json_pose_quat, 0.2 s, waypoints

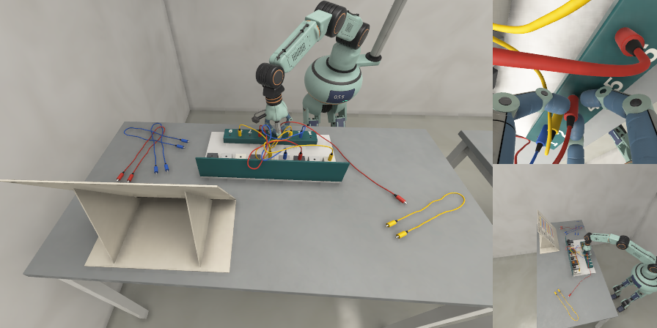R 450 -448 56, 6 20 -98, -99 15 -4, 14, tips 0 -15 131, 14 8 141, -11 8 130. Base. Camera 1170 -647 688, -67 5 -74, 10 99 -2
{"arm": {"position": [0.450, -0.448, 0.056], "rotation": [0.090, -0.651, 0.752, 0.055], "gripper": 0.014, "thumb": [0.000, -0.015, 0.131], "index": [0.014, 0.008, 0.141], "middle": [-0.011, 0.008, 0.130]}, "base": [0.000, 0.000, 0.000]}

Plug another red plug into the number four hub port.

{"arm": {"position": [0.451, -0.447, 0.053], "rotation": [0.070, -0.652, 0.754, 0.048], "gripper": 0.000, "thumb": [0.000, -0.011, 0.129], "middle": [-0.007, 0.002, 0.127]}}
